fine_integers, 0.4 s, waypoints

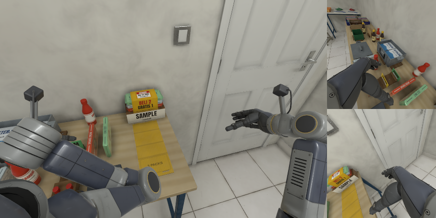R 597 -62 234, 4 80 -59, 95 -22 -24, 96, tips 15 -12 123, 21 106 124, 4 106 125, -13 107 122, -28 104 102. L 286 446 265, 62 20 -76, 42 -90 11, 96, tips 15 12 123, 21 -106 124, 4 -106 125, -13 -107 122, -28 -104 102. Base. Head 20 39. Camera 114 31 637, 73 27 -63, 34 -94 0
59679,-6165,23404,-18844,-13269,-7141,9600,1492,-1201,12307,2112,10563,12425,394,10631,12533,-1256,10666,12163,-2815,10435,10224,28582,44579,26541,-28207,-6894,-10620,9600,1501,1195,12310,2112,-10563,12425,395,-10617,12531,-1257,-10692,12153,-2815,-10436,10223,0,0,0,3502,6797

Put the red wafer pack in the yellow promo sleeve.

59692,-6152,23397,-18833,-13269,-7154,9600,1492,-1200,12307,2112,10562,12425,393,10631,12533,-1256,10666,12164,-2815,10434,10224,28593,44593,26536,-28191,-6884,-10640,9600,1501,1195,12310,2112,-10562,12425,395,-10616,12531,-1257,-10692,12153,-2815,-10435,10223,-476,2835,-425,3501,6797
